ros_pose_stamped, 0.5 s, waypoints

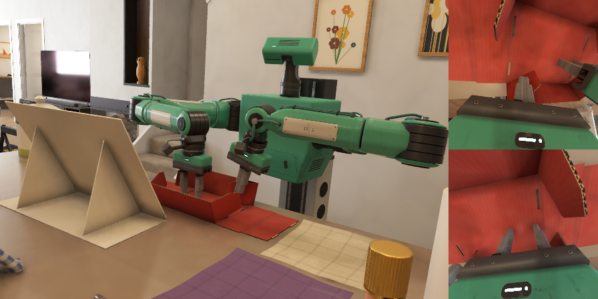R 534 23 935, 0 0 -100, 15 -99 0, 44. L 474 158 975, 3 -25 -97, 13 -96 25, 0. Base. Camera 1220 814 1286, -70 -68 -20, -70 71 6
right_pose: {position: {x: 0.5344, y: 0.0226, z: 0.9348}, orientation: {x: -0.997, y: -0.076, z: 0.000, w: 0.001}}
right_gripper: {position: 0.0437}
left_pose: {position: {x: 0.4741, y: 0.1579, z: 0.9753}, orientation: {x: 0.989, y: 0.069, z: 0.008, w: 0.128}}
left_gripper: {position: 0.0000}
base: {forward: 0.0000, left: 0.0000, turn_left: 0.000}

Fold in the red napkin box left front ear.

right_pose: {position: {x: 0.5359, y: 0.0228, z: 0.9190}, orientation: {x: -0.997, y: -0.075, z: 0.001, w: 0.002}}
left_pose: {position: {x: 0.4774, y: 0.1681, z: 0.9793}, orientation: {x: 0.989, y: 0.069, z: 0.008, w: 0.128}}
base: {forward: 0.0001, left: 0.0000, turn_left: 0.000}
